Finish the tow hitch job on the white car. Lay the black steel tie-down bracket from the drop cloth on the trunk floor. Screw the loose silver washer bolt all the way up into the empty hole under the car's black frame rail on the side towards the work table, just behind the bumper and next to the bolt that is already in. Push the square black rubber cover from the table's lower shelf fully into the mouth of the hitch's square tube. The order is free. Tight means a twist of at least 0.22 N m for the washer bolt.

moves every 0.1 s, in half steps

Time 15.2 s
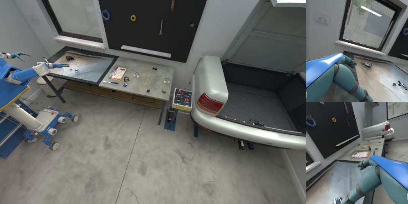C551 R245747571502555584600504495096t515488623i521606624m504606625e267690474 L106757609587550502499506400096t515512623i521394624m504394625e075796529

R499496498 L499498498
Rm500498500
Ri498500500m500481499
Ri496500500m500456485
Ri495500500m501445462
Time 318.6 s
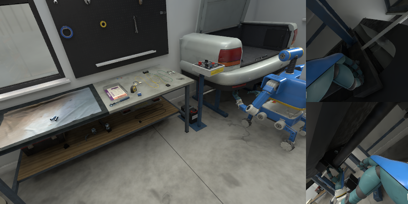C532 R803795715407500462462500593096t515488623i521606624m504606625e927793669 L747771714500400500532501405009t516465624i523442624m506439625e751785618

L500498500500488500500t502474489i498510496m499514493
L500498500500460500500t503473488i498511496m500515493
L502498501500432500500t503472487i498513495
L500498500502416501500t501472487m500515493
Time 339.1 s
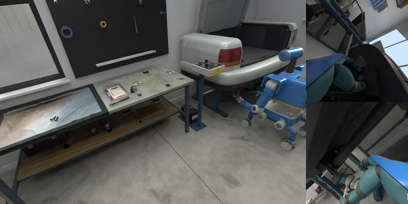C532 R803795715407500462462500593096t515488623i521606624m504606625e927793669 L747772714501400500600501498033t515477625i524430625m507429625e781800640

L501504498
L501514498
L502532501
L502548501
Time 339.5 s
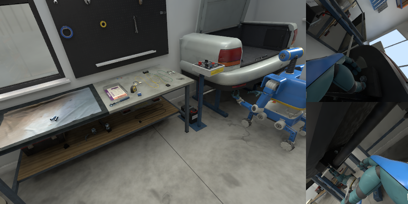C532 R803795715407500462462500593096t515488623i521606624m504606625e927793669 L747776714501400500600501498033t515477625i524430625m507429625e781800641

L500552500
L501544498
L500526500
hold
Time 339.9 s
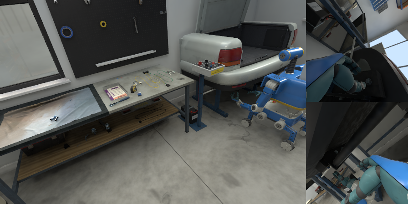C532 R803795715407500462462500593096t515488623i521606624m504606625e927793669 L747784714501400500600501498033t515477625i524430625m507429625e782799644

hold
hold
hold
L501498498
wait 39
E508496
E531483
E558467
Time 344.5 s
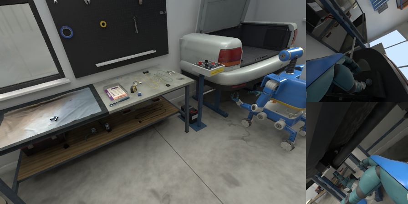C532 R803795715407500462462500593096t515488623i521606624m504606625e927793669 L747784714501400500600501498033t515477625i524430625m507429625e782799645

E576456
E572459
E549472
hold
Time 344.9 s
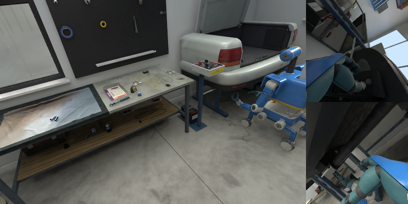C532 R803795715407500462462500593096t515488623i521606624m504606625e927793669 L747784714501400500600501498033t515477625i524430625m507429625e782799645

hold
hold
hold
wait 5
B498501500
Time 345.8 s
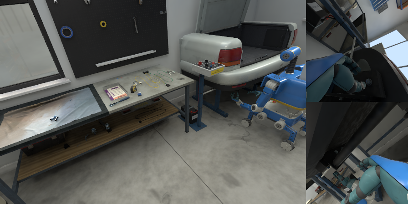C532 R803795715407500462462500593096t515488623i521606624m504606625e927793669 L747784714501400500600501498033t515477625i524430625m507429625e782799645

B492503500
B482507500
B471512500
B460517500
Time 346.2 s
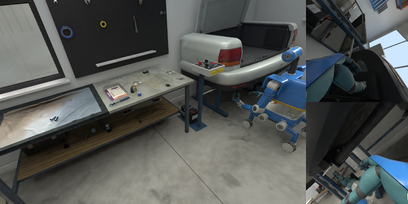C532 R804795708407499462462501593096t515488623i521606624m504606625e928793663 L748784707501400500600501498033t515477625i524430625m507429625e783799638

B451520500
B444522501
B440524501
B436526501
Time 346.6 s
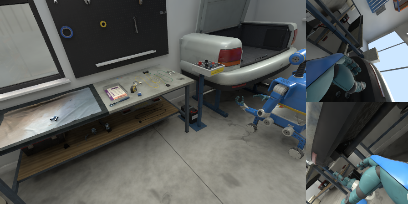C532 R807795685408499462462501592096t515488623i521606624m504606625e931793639 L750784683501400500600501498033t515477625i524430625m507429625e786799614

B436526500
B438525500
B441524500
B446522501
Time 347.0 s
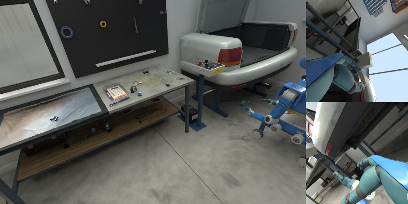C532 R810795656408500462462500592096t515488623i521606624m504606625e935793611 L754784655501400500600501498033t515477625i524430625m507429625e789799586

B453519501
B461516500
B471512500
B482507500
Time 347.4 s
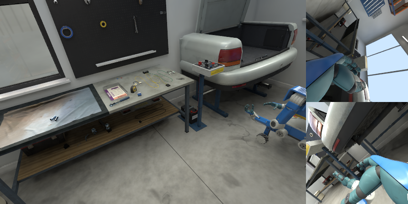C532 R812795638408500462462500592096t515488623i521606624m504606625e937793593 L756784637501400500600501498033t515477625i524430625m507429625e791799568

hold
B499503500
B501506500
B500511500
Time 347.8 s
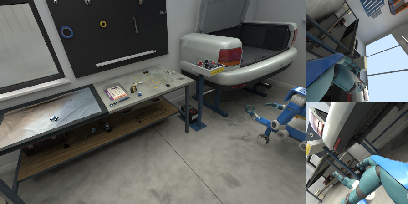C532 R812795636408499462462500592096t515488623i521606624m504606625e936793591 L755784635501400500600501498033t515477625i524430625m507429625e791799565

B500515500
B500520500
B501523500
B501528500
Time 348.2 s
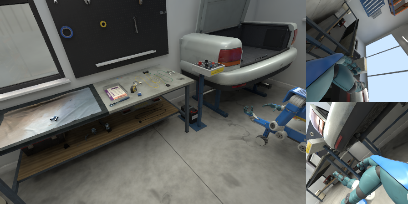C532 R805795632408499462462500592096t515488623i521606624m504606625e929793587 L749784631501400500600501498033t515477625i524430625m507429625e784799562

B500531500
B500535500
B500539500
B501543500
